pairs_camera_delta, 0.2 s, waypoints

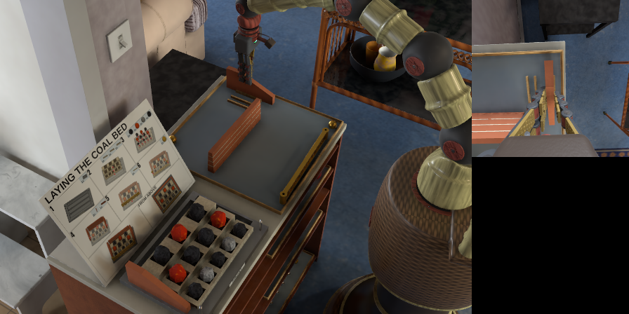R 39 -271 1999, 0 68 73, 51 -63 59, 15. Base. Camera 1369, 1 -68 -73

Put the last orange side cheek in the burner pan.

position x=+0 y=-10 z=-10 rotation rx=+0.1 ry=+0.0 rz=+0.0 grip=-15 | base forward=+0 left=+0 turn_left=+0.0
